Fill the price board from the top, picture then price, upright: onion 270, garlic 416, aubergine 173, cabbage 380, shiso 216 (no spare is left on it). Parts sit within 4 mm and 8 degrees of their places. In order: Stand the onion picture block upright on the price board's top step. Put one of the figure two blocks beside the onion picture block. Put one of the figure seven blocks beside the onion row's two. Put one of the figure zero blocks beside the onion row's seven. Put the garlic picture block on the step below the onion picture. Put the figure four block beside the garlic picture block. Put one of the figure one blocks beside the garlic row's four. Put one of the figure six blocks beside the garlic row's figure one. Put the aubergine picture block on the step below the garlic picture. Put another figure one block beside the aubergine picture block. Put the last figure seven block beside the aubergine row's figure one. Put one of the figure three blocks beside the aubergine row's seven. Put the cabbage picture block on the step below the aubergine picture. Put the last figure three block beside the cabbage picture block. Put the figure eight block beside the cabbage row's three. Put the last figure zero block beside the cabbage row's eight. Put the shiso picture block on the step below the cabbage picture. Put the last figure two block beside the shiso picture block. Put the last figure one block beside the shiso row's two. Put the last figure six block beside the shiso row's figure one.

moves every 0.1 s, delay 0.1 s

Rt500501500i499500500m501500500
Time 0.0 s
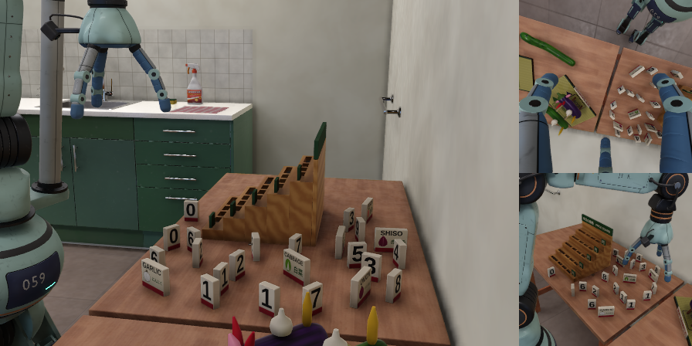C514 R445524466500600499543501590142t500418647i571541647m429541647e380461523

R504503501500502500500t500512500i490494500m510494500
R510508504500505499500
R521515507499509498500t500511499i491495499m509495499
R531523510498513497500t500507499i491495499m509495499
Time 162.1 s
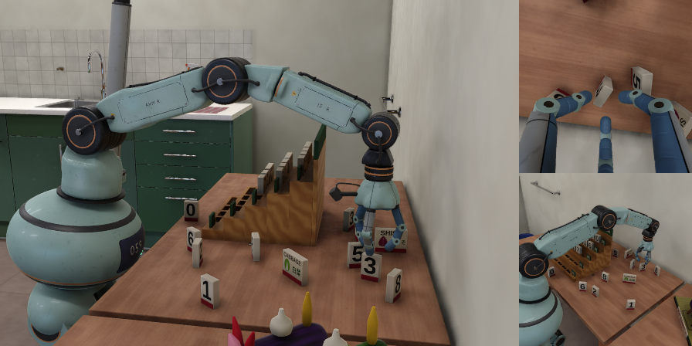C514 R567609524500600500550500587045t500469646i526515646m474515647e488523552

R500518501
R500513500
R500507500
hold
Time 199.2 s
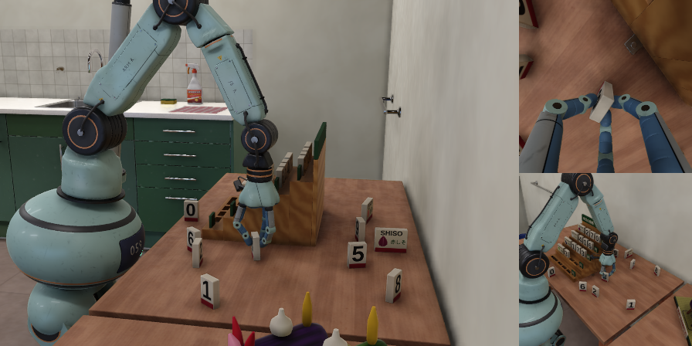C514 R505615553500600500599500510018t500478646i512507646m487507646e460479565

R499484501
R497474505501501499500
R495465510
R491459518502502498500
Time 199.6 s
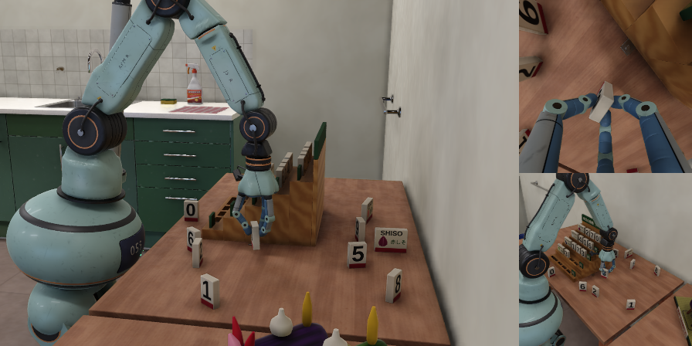C514 R503602556501600501600499509018t500478646i512507646m487507646e452473568

R487458524502502498500
R486459527502503498500
R486461530503503498500
R486467534503504497500
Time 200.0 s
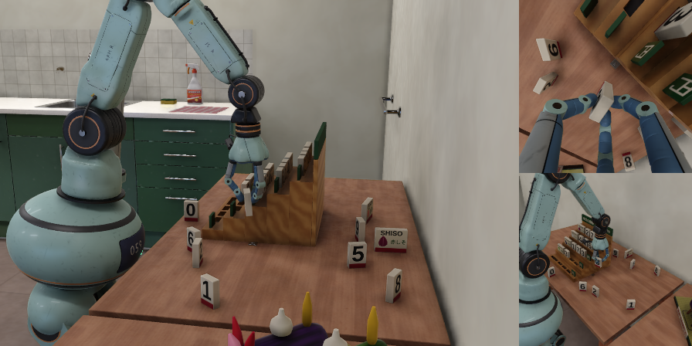C514 R498586567505600503600495505018t500478646i512507646m487507646e433464574

R488475539503504497500
R491487544503505498500
R495498548503506498500
R497507549503507498500
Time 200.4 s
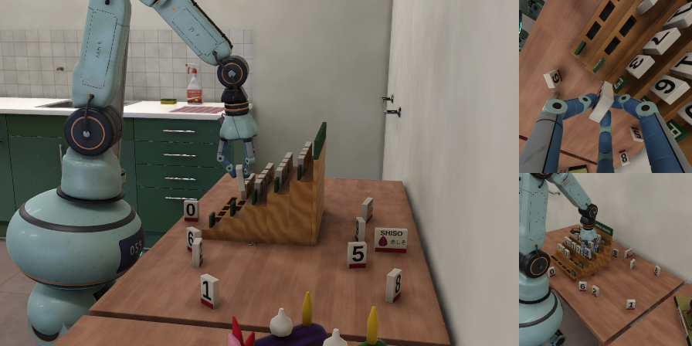C514 R494580585510599506599490497018t500478646i512507646m487507646e423461577

R498513551503508498500
R498517549503508498500
R497519547503508498500
R497520538503507498500
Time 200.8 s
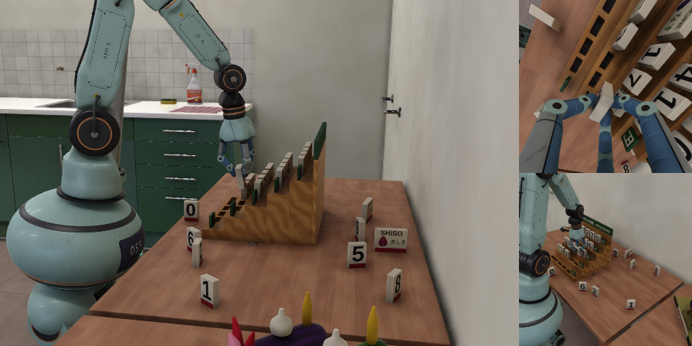C514 R493586606514599508598488485018t500478646i512507646m487507646e428462580

R498522530503506499500
R499520517
R500516507
R500510501
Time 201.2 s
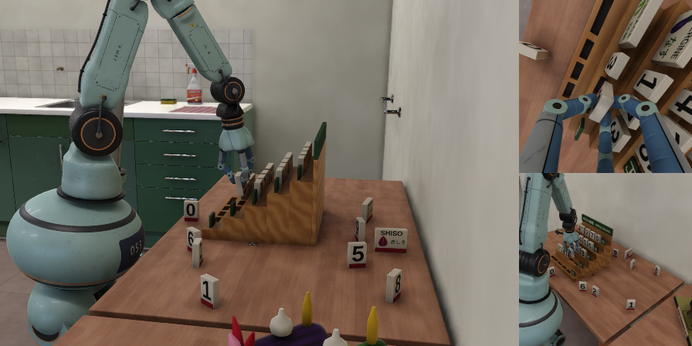C514 R493595615515598509597487479018t500478646i512507646m487507646e436465585

hold
hold
hold
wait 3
R501505500500499501500
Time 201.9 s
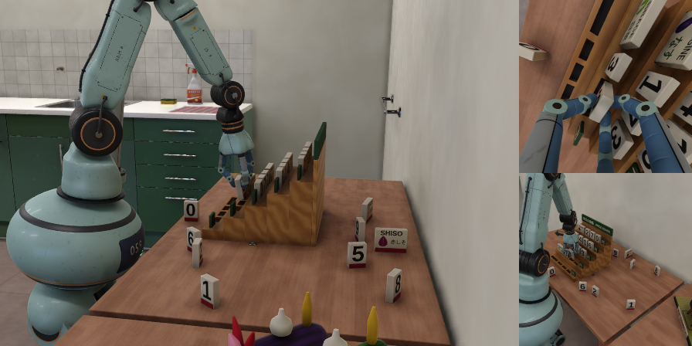C514 R493595615515598509597487479018t500478646i512507646m487507646e436465585

R502510501499498502500
R501509500
R498506498
R496505497
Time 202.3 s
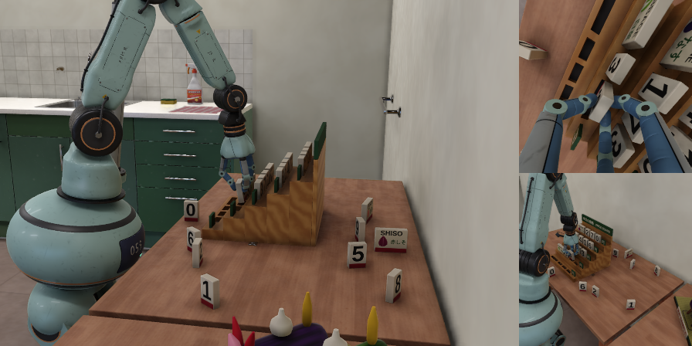C514 R493599615513599509598489481018t500478646i512507646m487507646e440467586

R497504498
R501505501498500503500
R504506503495501506500
R505506504494501507500
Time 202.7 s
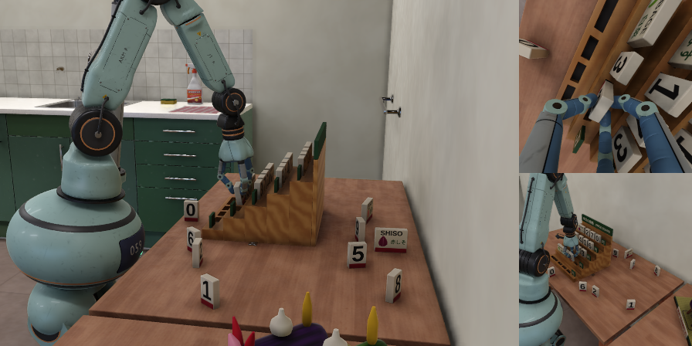C514 R493601614510599507598491481018t500478646i512507646m487507646e443468588

R505505503495501508500
R503504502497500506500
R502502501498500502500
R501500500499500500500
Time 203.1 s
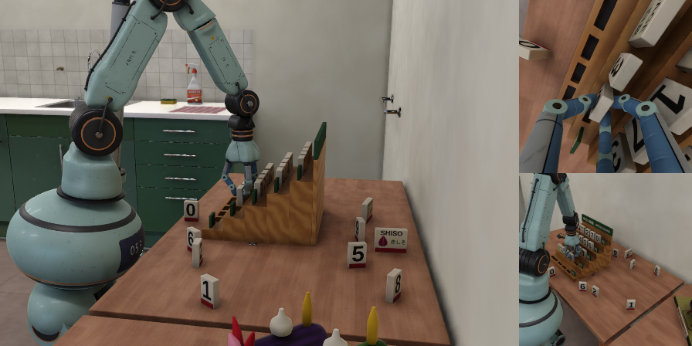C514 R494603615501600500598499481018t500478646i512507646m487507646e448471591

hold
hold
Rt500501500i501500500m500501500
Rt500499500i499500500m501500500
Rt500498500i502501500m498501500
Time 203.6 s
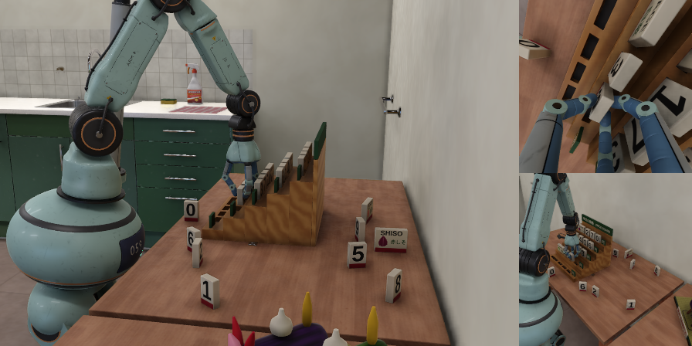C514 R494603615501600500598499481019t500477647i513508646m487508646e448471591

R499500500t500496500i503502500m496501500
Rt500490500i513507500m487507500
R499497500
R500490500t500496500i510505500
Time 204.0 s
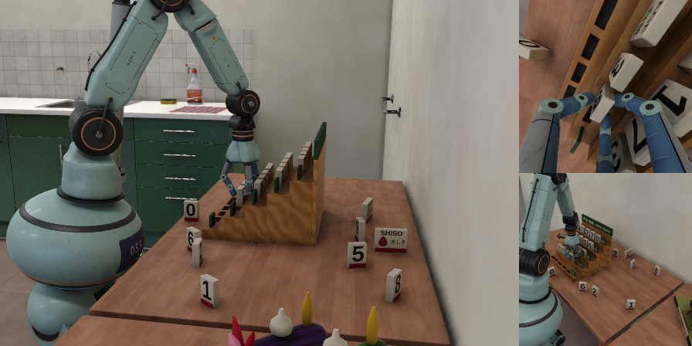C514 R494602615501600500598499481041t500468647i523514646m476514647e447471590

R500483500t500501500
R498480501500503501500
R494482501500506501500
R490488501500511502500
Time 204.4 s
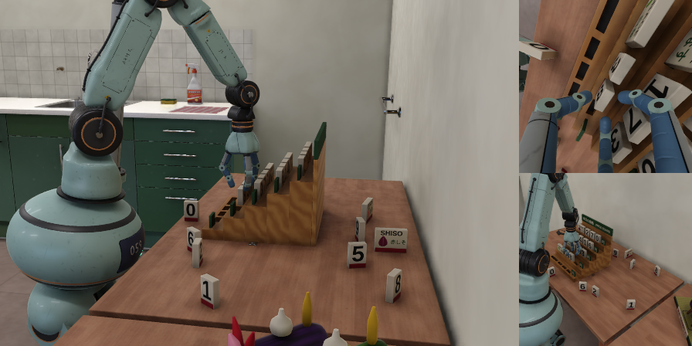C514 R492594616500600500597500474044t500470647i526515646m474515647e442468588

R486494501500516502500
R485497502500519503500
R484498502500520503500
R483500502500519503500
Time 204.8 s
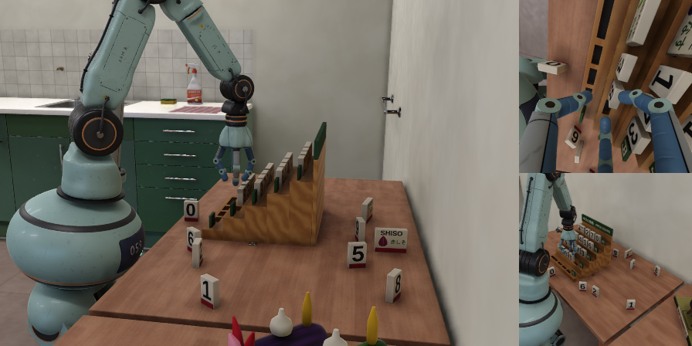C514 R486593616497600500587503452044t500470647i526515646m474515647e438466587

R483501502500519502500
R483502502500519503500
R483503502499519503500
R483504503499519503500
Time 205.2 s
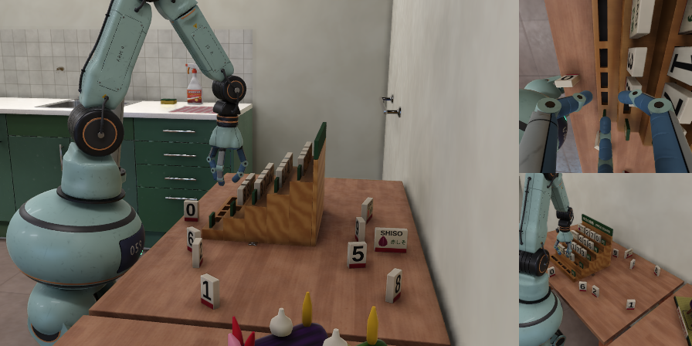C514 R479594617493600501570506429044t500470647i526515646m474515647e436465587

R483504503499519503500
R484505502499519503500
R484505502498519503500
R483506503498518503500
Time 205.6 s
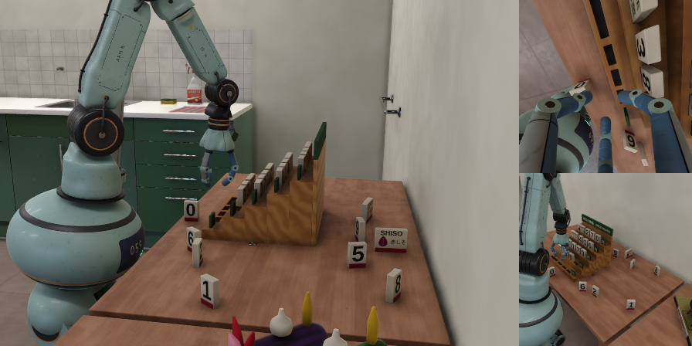C514 R472596619490599502546506412044t500470647i526515646m474515647e435465587

R483507503498518503500
R483507502498519503500
R483508502498519503500
R483508503498519503500
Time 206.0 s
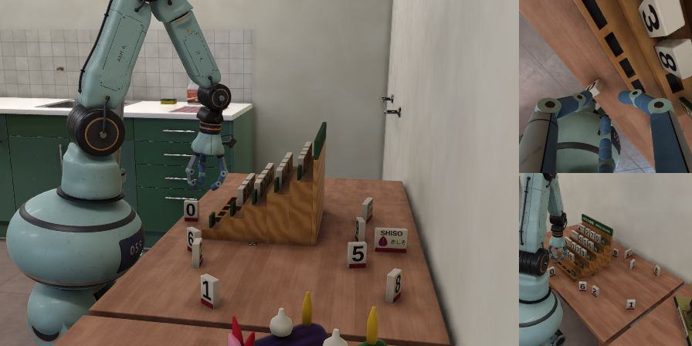C514 R463599620486599502516505401044t500470647i526515646m474515647e435465588

R483509503497519503500
R485509502497517503500
R487508502498515503500
R490505501499511502500
